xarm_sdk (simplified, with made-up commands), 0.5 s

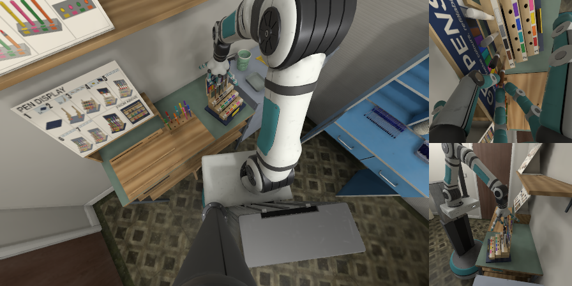R 582 109 1106, 7 11 -99, -86 52 0, 15, tips 0 -15 147, 107 -35 134, 9 12 147, -9 12 147, -107 -35 134. Base. Camera -2 181 1706, 36 -4 -93, -11 -99 0
arm.set_servo_cartesian([582.4, 109.4, 1106.4, -179.8, 7.3, -121.0])
arm.set_gripper_position(79)
arm.move_thumb(0.0, -15.5, 146.9)
arm.move_index(106.7, -34.5, 134.2)
arm.move_middle(9.0, 12.2, 147.1)
arm.move_ring(-9.4, 12.0, 146.6)
arm.move_little(-107.4, -34.6, 134.1)
base.move(0.0, 0.0, 0.0)

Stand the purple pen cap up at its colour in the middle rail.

arm.set_servo_cartesian([542.7, 128.0, 1140.6, -180.6, 5.9, -124.0])
arm.set_gripper_position(82)
arm.move_index(112.7, -36.5, 129.2)
arm.move_middle(9.2, 12.3, 147.1)
arm.move_ring(-9.7, 12.1, 146.6)
arm.move_little(-114.3, -36.8, 127.5)
base.move(0.0, 0.1, 0.0)
